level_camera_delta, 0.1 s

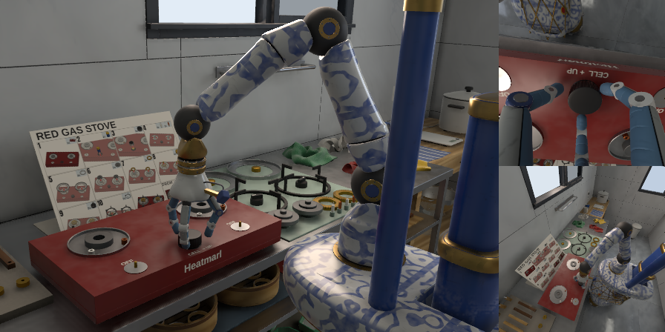R -113 482 979, -2 100 2, -92 -1 -38, 63, tips 0 -40 147, 34 20 147, -34 20 147. Base. Camera 576, 1 31 95, 100 -4 0

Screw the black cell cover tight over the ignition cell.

R500500500500448499501t500500500i500501500m499501500 B500500500
